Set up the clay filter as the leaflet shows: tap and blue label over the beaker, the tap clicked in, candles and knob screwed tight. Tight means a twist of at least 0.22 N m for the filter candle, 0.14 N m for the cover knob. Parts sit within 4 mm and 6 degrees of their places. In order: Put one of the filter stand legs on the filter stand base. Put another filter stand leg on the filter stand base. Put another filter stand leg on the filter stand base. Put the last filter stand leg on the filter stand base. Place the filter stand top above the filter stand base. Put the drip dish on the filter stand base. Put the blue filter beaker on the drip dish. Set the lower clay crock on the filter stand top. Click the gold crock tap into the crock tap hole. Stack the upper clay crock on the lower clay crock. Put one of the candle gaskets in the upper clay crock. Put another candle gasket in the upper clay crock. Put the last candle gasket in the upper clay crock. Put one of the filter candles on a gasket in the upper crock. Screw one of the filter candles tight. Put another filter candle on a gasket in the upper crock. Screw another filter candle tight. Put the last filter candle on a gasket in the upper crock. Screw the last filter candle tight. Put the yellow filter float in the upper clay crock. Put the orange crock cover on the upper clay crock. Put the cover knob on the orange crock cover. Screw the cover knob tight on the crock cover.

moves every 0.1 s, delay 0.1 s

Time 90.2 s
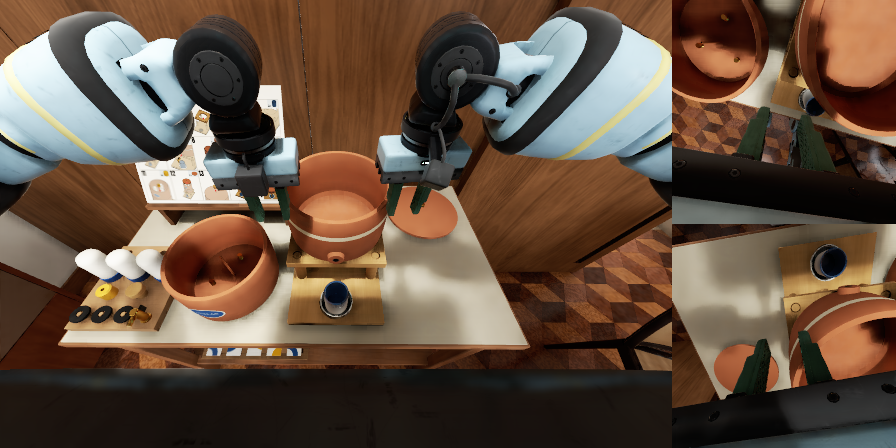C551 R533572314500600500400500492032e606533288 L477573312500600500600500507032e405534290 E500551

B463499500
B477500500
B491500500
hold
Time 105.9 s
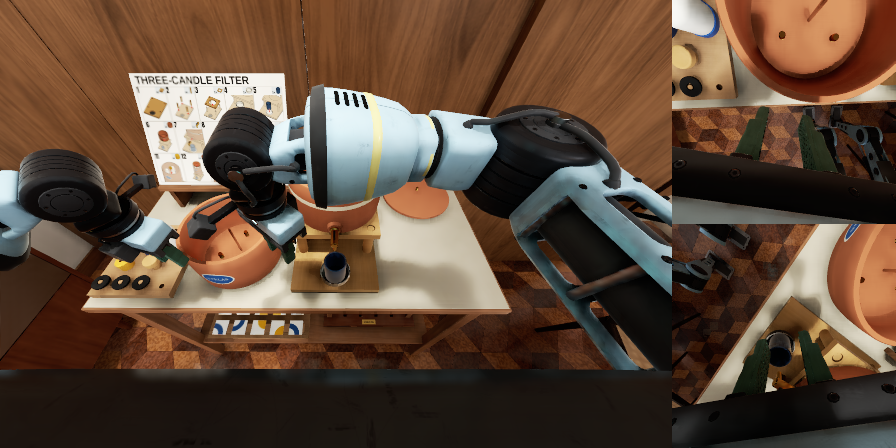C551 R478591302500600500422500563033e555539300 L419602306502600506596500473034e363545249 E500551

R482523480500482501500 L491507498
R483523480500483501500 L497502499499500501500
R486518483500485500500 L500500500
R490513488500489500500
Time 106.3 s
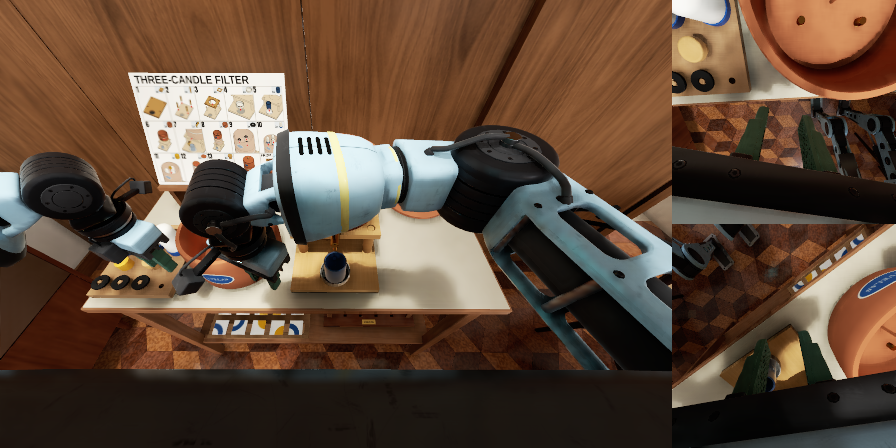C551 R470601293500600500408500538033e547543298 L413605305500600499596500471034e363545248 E500551

R494507494500494500500
hold
hold
hold
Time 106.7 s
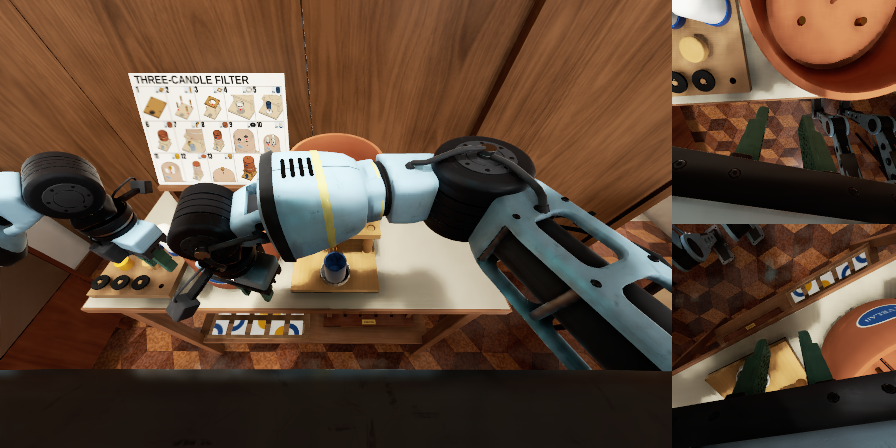C551 R467605290500600500404500528033e543545297 L413605306500600500596500471034e363546248 E500551

hold
B501500500
B509501500
B523504500
B537507500
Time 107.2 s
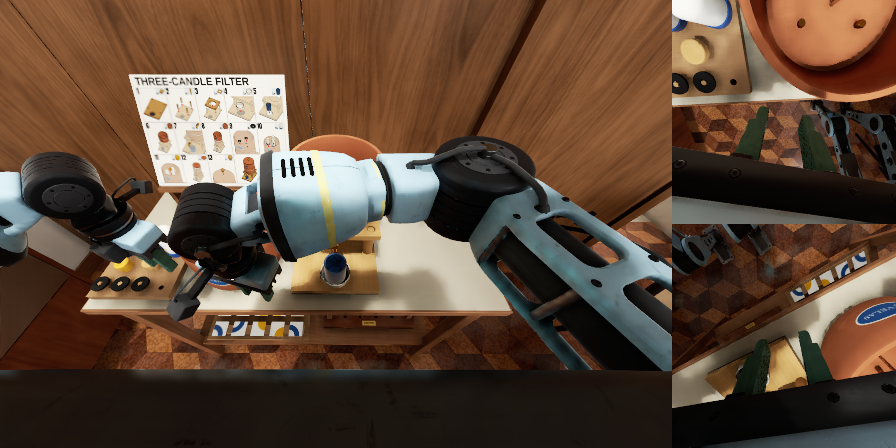C551 R467605290500600501404500528033e543545299 L413604306500600500596500471034e362546250 E500551

B548508500
B553509501
B552509501
B546508500
